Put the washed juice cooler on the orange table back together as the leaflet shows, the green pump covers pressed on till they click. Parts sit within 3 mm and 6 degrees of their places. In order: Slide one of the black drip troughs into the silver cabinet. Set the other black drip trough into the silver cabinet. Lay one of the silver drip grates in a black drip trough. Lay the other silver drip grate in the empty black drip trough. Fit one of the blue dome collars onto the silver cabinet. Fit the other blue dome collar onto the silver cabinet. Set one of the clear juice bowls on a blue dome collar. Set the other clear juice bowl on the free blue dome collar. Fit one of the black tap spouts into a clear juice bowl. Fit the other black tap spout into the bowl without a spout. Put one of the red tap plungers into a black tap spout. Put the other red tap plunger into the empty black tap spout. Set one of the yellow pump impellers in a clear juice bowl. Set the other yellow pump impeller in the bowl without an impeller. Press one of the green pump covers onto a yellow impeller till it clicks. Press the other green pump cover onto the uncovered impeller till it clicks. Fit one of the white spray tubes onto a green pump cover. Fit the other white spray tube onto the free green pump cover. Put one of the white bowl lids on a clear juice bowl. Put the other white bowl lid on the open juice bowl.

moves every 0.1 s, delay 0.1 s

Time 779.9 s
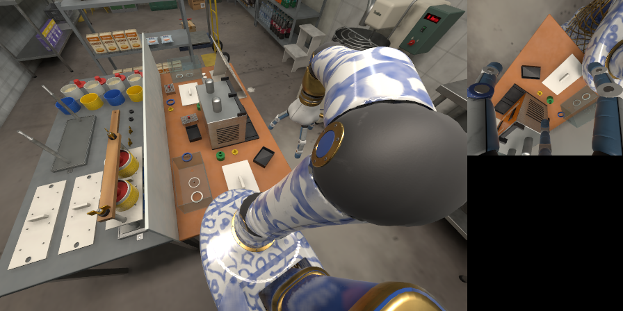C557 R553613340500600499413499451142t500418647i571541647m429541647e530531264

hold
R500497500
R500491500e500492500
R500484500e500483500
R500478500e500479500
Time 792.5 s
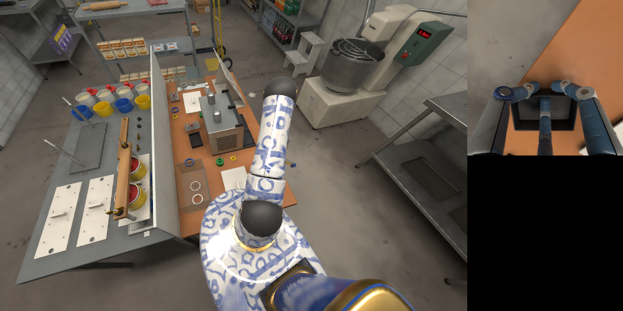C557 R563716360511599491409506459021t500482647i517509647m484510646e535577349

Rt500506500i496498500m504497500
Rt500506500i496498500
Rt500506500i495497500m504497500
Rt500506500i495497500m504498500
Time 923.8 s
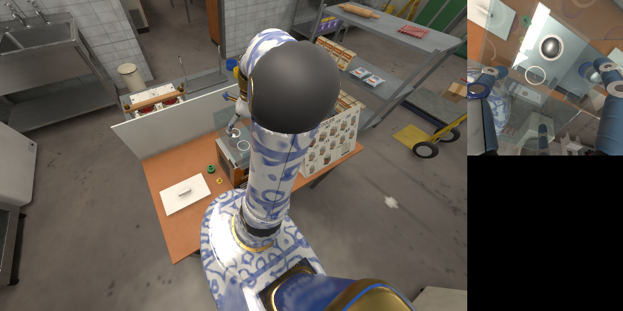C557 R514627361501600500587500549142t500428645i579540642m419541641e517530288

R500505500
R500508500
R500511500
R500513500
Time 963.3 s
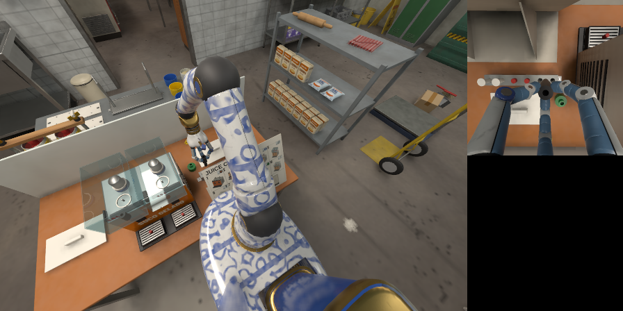C557 R466667353517595473401516497018t500484646i516509646m485509647e493553327

R488441485498500499500
R488442484498500499500
R487443483497500499500
R485443481
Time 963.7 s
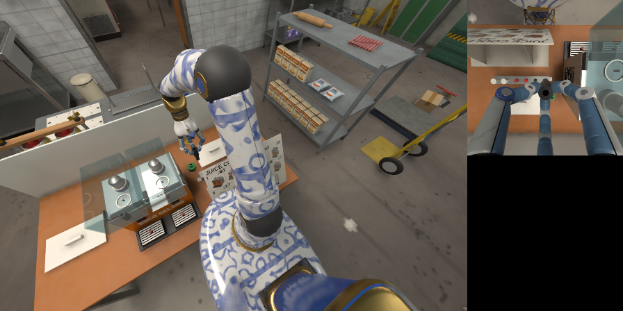C557 R460641347517594471402517497018t500484646i516510646m485508647e497542314

R484445480498500498500
R483446477497501498500
R480449474
R477455469498500499500
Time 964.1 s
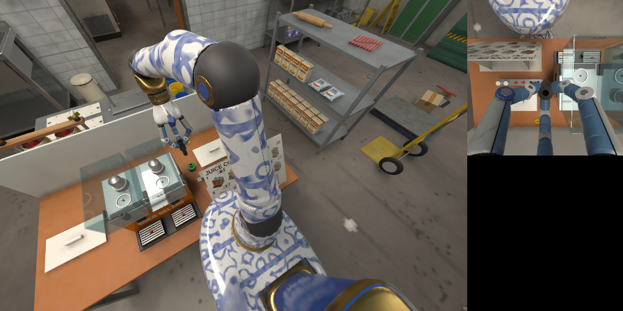C557 R453617337519593469402519497018t500484646i516510646m485508647e499537304

R473464463497500499500
R469485458497500499500
R467507456
R472530463498500499500
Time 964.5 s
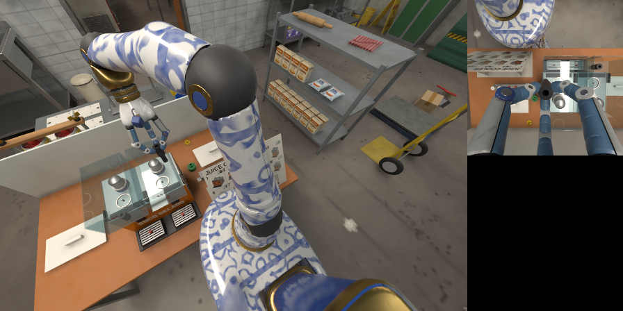C557 R441606321520592467402520497018t500484646i516510646m485508647e497536299

R480546473497500499500
R487553484
R493554491498501500500
R497543496
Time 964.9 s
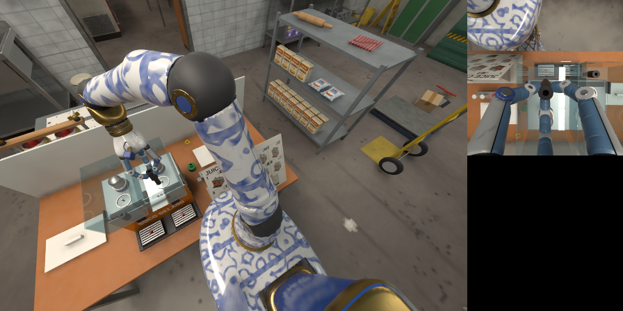C557 R433626310522591465403522496018t500484646i516510646m485508647e490539301

R499529500
R500514501
R500504500
Rt500507497i492494496m509495495
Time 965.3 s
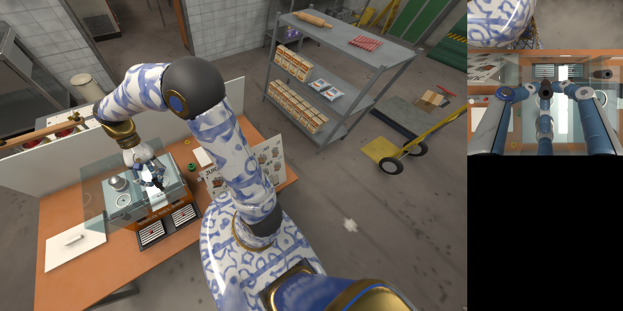C557 R432636310522591464402522496018t500484646i516510646m485508647e486542304

Rt500506497i494495497m508496496
R501501500
R503508496
R505515492499500499500
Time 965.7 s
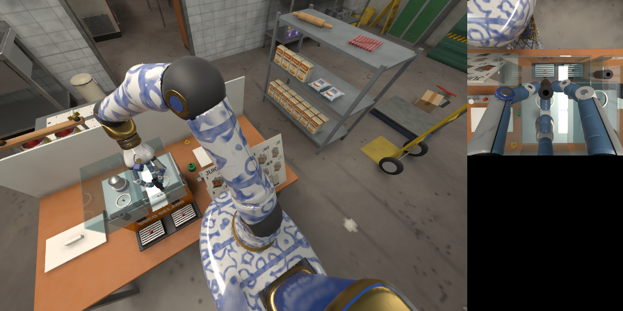C557 R433637309521591464402522496019t500483646i516509646m486509646e486542304

R506517491498500499500
R506516492
R504511495i492495496m507495496
R501505498500500500500
